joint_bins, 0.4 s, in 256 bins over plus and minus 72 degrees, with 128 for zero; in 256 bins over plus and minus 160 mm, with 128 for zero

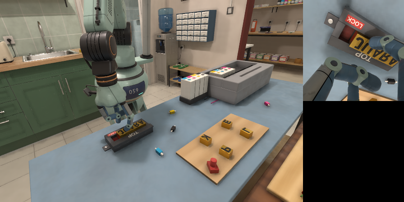R joints 34 32 109 11 32 -133, 379 -263 72, 2 2 -100, -1 100 2, 49, tips 0 29 102, 30 17 146, -30 17 147. Torso joints 282. Base. Camera 802 -419 371, -73 52 -45, 61 79 -7

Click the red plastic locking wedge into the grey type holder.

112 121 133 125 101 154 87 128 128 128 128 128 128 128 128 128 128 128 128 128
